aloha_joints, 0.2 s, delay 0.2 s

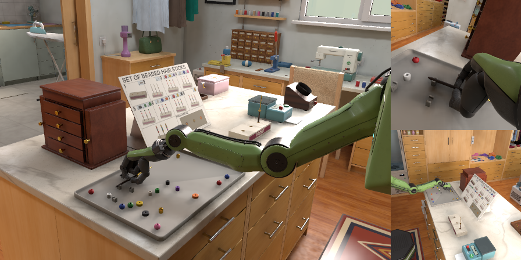R joints 46 -8 51 -48 17, 755 -37 4, 19 29 -94, 98 -15 16, 0, tips 18 37 105, 19 53 108, 7 44 68, -10 40 60. Torso joints 710. Base. Camera 172 731 551, 40 -84 -36, -89 -44 4
[0.794, -0.144, 0.888, -0.834, 0.295, 0.00, 0.018, 0.037, 0.105, 0.019, 0.053, 0.108, 0.007, 0.044, 0.068, -0.010, 0.040, 0.060, 0.710, 0.000, 0.000, 0.000]

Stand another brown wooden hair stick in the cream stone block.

[0.800, -0.147, 0.967, -0.919, 0.295, 0.00, 0.018, 0.039, 0.104, 0.020, 0.050, 0.106, 0.007, 0.044, 0.066, -0.010, 0.041, 0.058, 0.710, 0.000, 0.000, 0.000]
